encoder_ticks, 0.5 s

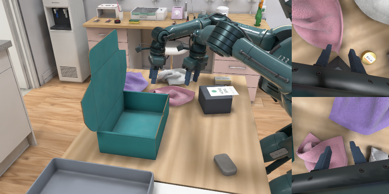R joints 102 24 -102 68 -81 78 -159, 604 -137 872, 17 7 -98, 37 -93 0, 47. L joints 120 -5 -111 84 116 -65 43, 424 -120 885, 14 -10 -98, -62 -79 -1, 43. Torso joints 251. Base. Camera 369 949 1411, 21 -84 -50, -97 -22 -3
3213,2325,883,2825,1130,2933,239,47,3410,1986,780,3008,3368,1314,2541,43,251,0,0,2048

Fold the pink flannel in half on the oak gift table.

3192,2327,877,2832,1117,2911,245,47,3387,1983,762,3019,3343,1340,2556,43,251,0,0,2048
